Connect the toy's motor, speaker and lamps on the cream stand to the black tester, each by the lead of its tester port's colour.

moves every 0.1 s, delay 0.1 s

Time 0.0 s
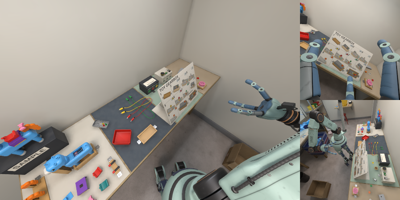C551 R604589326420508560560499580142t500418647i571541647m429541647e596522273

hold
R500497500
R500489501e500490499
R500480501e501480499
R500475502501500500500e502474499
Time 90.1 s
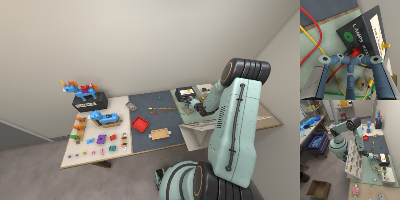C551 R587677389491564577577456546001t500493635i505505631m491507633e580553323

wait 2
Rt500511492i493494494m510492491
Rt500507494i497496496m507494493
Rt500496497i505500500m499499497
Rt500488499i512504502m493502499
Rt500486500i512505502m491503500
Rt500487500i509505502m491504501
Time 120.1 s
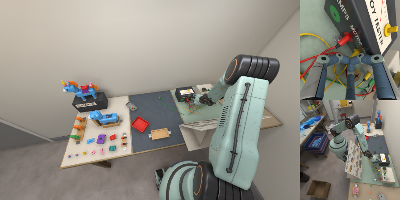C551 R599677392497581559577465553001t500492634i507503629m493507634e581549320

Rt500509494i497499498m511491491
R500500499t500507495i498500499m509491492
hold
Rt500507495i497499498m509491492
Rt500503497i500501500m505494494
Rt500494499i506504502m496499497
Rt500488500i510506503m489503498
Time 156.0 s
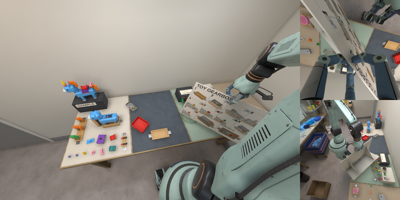C551 R613607337502600501400502495000t500494633i511506631m496503633e563509273

R501515487500465500500
R501518484500470500500
R502518484500477500500
R503517487500485499500
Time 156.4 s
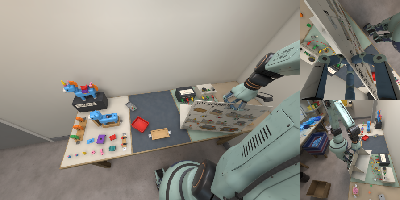C551 R613614331501600501415501448000t500494633i511507631m496503633e564509273

R502516496500492499500
R499516504i484491488
R497517514i485491491
R496516522i486492494
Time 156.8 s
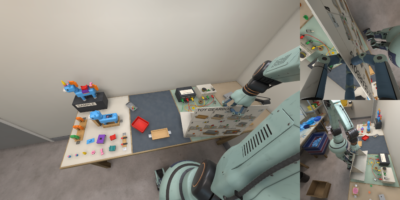C551 R614619331502600501421503439000t500493633i510505625m495501633e566510276

R496517524
R495517523
R495517521
R498515519
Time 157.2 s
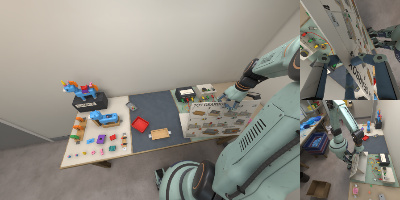C551 R612623342502600501421502439000t500493633i510506625m496502634e569514283

R499511517m521489479
R498505514t500515488i487493495m520489480
R497504509t500513490i490494498m517491484
R498505506t500510493i493496501m514493488
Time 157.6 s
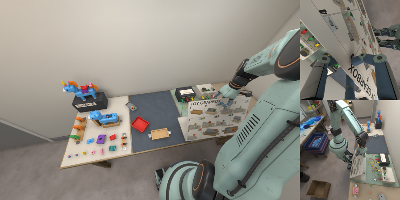C551 R612626349501600501421502439000t500493634i510506625m496502635e570516288

Rt500507494i496498503m510495491
R498506502t500505496i499500505m507497494
hold
hold
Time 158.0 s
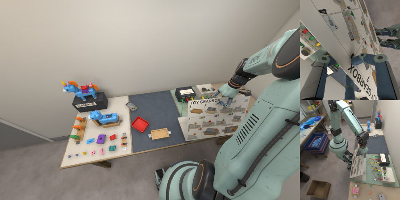C551 R612626350501600501421502439001t500492634i511506627m495502635e570517289

R499504498500500501500
R499502496t500500498i500500503m501500497
R499502497t500489501i506504503m490506498
Rt500482500i509505501m482510498
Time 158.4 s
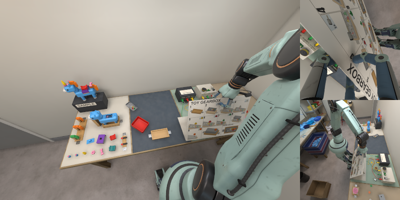C551 R612627348500600501421501439004t500491633i514508631m495503634e570516288

Rt500483501i510506502m482511499
Rt500490499i506504501m488507500
hold
hold
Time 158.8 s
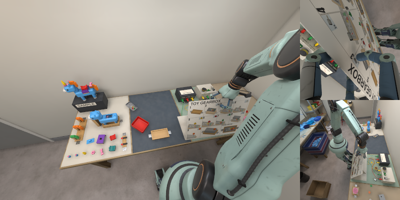C551 R612627348500600501421501439037t500473634i523513633m477513632e570516288

hold
hold
R501496502
R502492504
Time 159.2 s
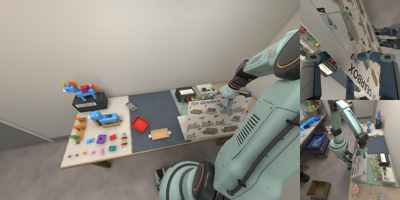C551 R612627348500600501421501439038t500472633i523514633m476514632e570516288

R502486506
R503481509
R504478511
R504476509
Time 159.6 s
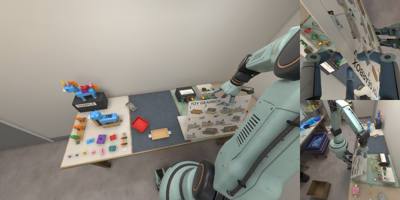C551 R613620351501600501421501439038t500472633i523514633m476514632e570516287

R504474502
R505472494
R505469485
R505471479
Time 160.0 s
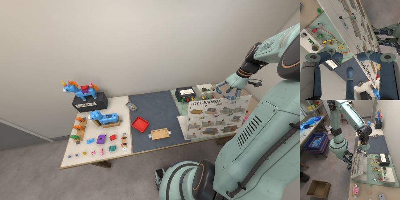C551 R615608351501600501421501439038t500472633i523514633m476514632e568513282

R504477481
R502485488
R501493495
hold
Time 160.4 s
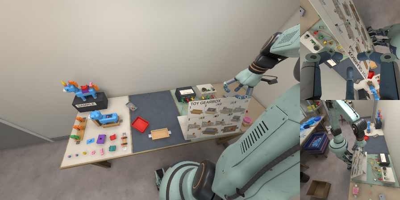C551 R616599344501600501421501439038t500472633i523514633m476514632e566511277

R500500500
hold
hold
hold
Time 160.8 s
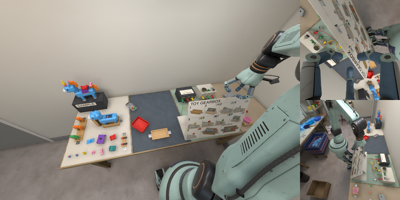C551 R616599344501600501421501439038t500472633i523514633m476514632e566511277

hold
hold
hold
hold
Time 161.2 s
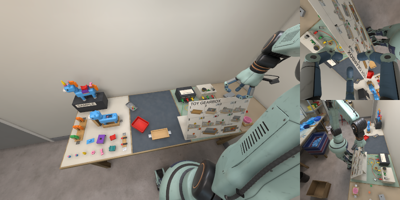C551 R616599344501600501421501439038t500472633i523514633m476514632e566511277

done
